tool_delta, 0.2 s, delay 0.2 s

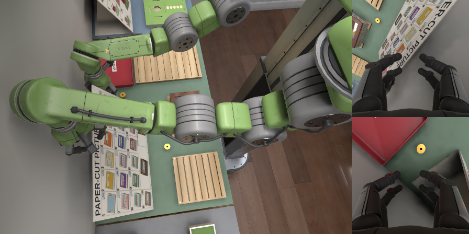R -257 844 409, -3 100 -4, 85 1 -53, 40, tips 18 -28 147, 18 28 146, -18 27 147, -18 -27 147. L -219 624 162, 0 100 0, -73 0 -68, 36, tips 18 26 147, 18 -26 147, -18 -27 147, -18 26 146. Base. Camera 941, 4 94 34, 100 -5 0

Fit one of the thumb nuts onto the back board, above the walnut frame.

R512511496499501465501t500500500i500501500m500501500r500500500 L500500500500500500501t500501500i500500500m500500500r500500500 B500500500
